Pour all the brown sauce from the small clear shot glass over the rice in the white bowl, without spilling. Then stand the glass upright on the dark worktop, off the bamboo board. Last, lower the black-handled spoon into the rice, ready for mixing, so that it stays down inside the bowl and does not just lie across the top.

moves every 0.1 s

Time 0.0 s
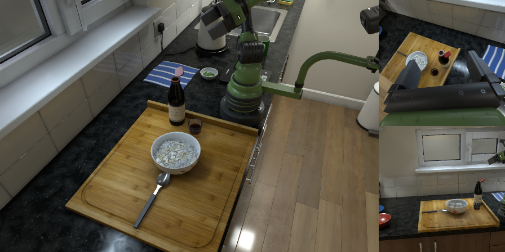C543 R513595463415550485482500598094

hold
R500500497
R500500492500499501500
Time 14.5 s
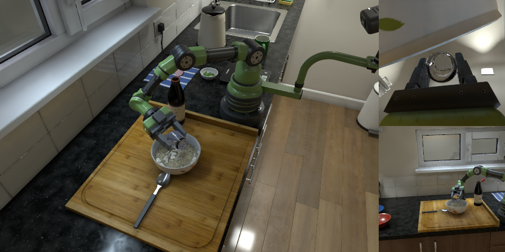C543 R490658400569532435572483568052

R502494498510497509500
R503492498513495512500
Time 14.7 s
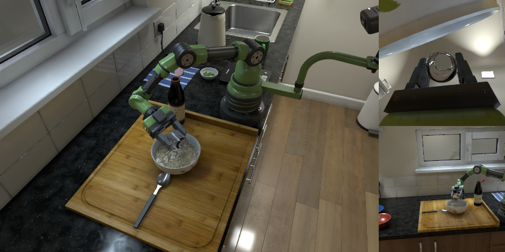C543 R491657400569538438571482568052

R504491498515494515500
R504491498516494516500
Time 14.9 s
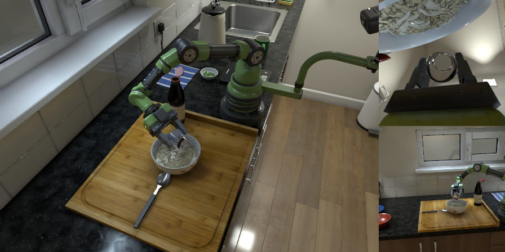C543 R491656399567549444570482569052

R504492498516494517500
R503493498516494517500
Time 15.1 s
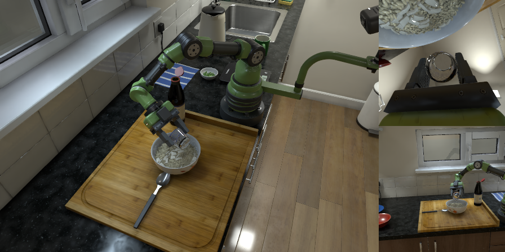C543 R492654399563560452570483570052

R502494499515493517500
R501495501515493517500
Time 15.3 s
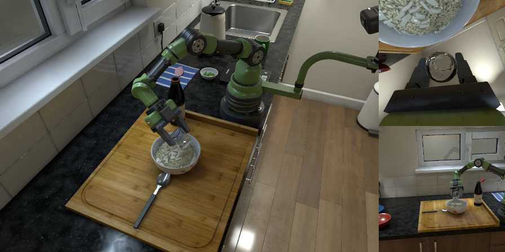C543 R492653399558571460569483571052

R499496504514493517500
R496497507514493518500
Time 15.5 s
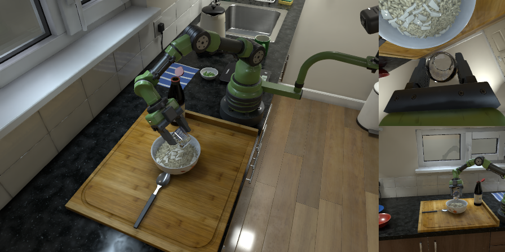C543 R492653399552579469567484572052

R493498511514493518500
R490499514514492518500
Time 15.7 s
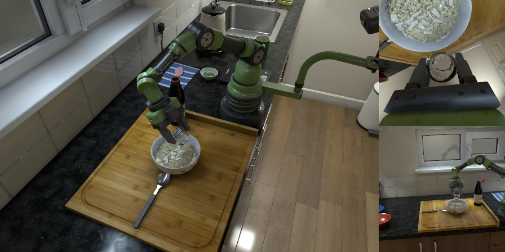C543 R491652401544587478566485574052

R488500517513492519500
R485501520513492519500
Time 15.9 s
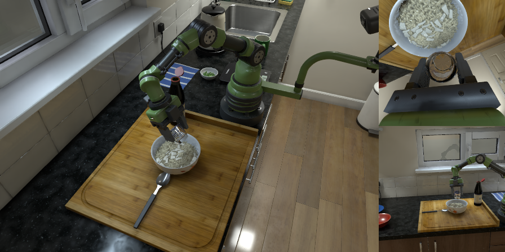C543 R489652404535593487564486576052

R483503523512493520500
R480504525512493520500
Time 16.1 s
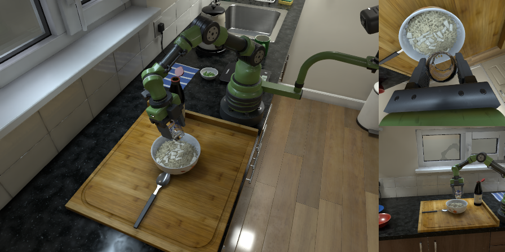C543 R487653407525597495562488577052

R478505528511492520500
R475505530511492520500
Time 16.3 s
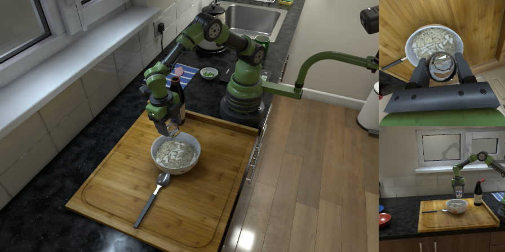C543 R484653411516599500561490579052

R473505533511492520500
R470505536510492520500
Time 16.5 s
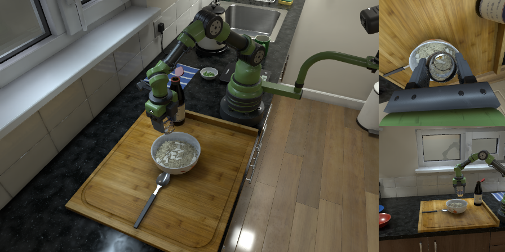C543 R480654416504600507558492581052

R467505539509493520500
R464505542509493520500
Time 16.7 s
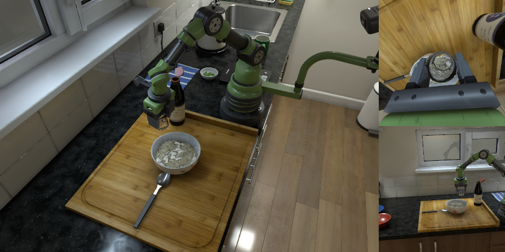C543 R473655424489598514554494584052

R462505543508493519500
R461504544507494518500
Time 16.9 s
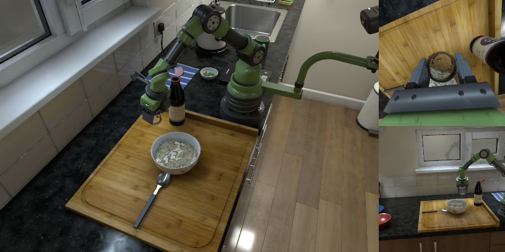C543 R467656431477596518551496586052

R459505546506495516500
R457508549505495514500
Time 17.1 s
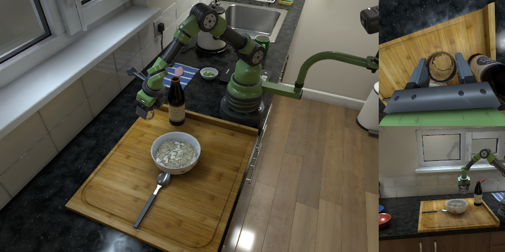C543 R460657438467592520549498587052

R456514550504495510500
R457519550502496507500
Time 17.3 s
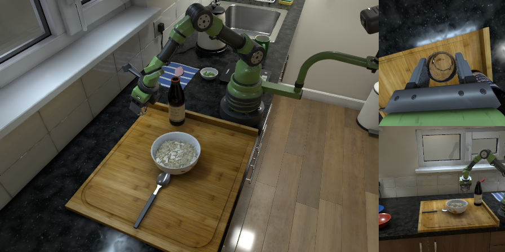C543 R452659446461589521546499589052

R459525547501497504500
R462529544501497502500
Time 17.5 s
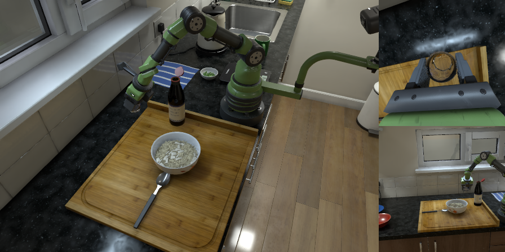C543 R447662453458588521544500590052

R469535537
R476539529500498501500
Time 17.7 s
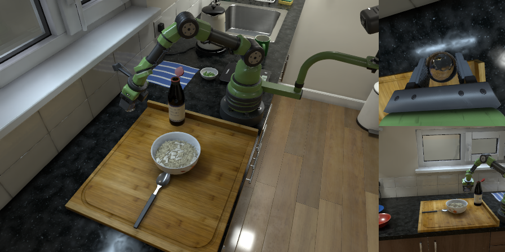C543 R440668461457588520542500591052

R485539518
R492536509
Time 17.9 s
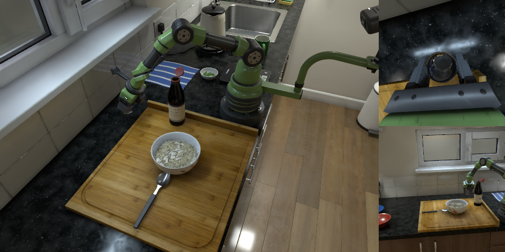C543 R436675465456588520541500591052

R497527504
R499517501
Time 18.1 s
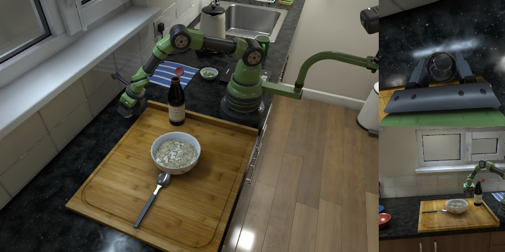C543 R436681466456588520541500591052

R500508501
R500503500501500500522
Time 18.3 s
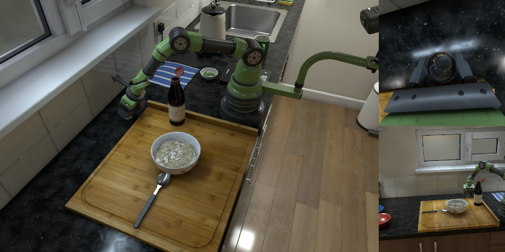C543 R436682466456588520541500591052

R500501500
hold
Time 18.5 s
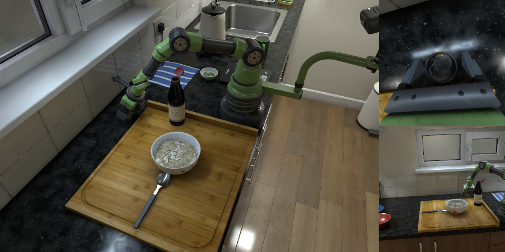C543 R436683466456588520541500591074

hold
hold
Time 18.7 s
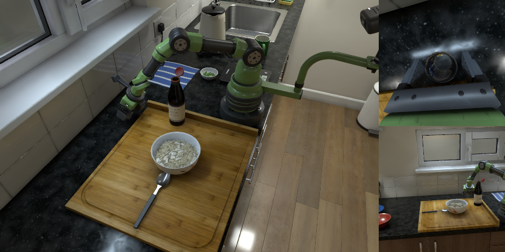C543 R436683466456587520541500591074

hold
R501494500
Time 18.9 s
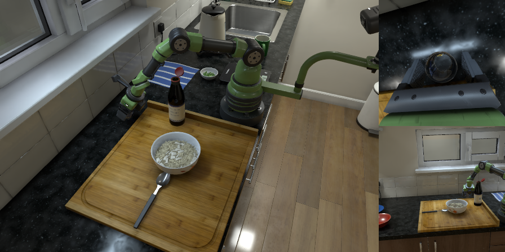C543 R436683466456587520541500591074

R502486499
R504473498
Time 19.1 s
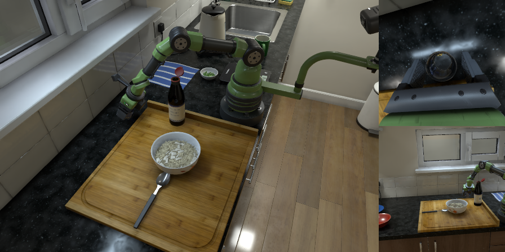C543 R436682466456587520541500591074

R506465495
R505465485500495501500
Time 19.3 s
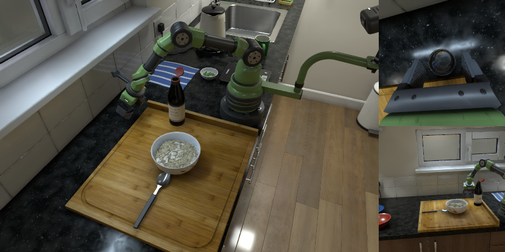C543 R437675465456587520541500591074

R502472474501490503500
R499483462501484504500
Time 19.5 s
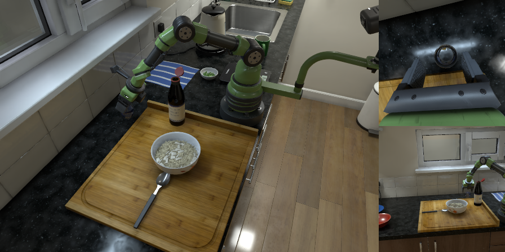C543 R437671463455587519539500592074

R497491455501480505500
R497496450501478506500
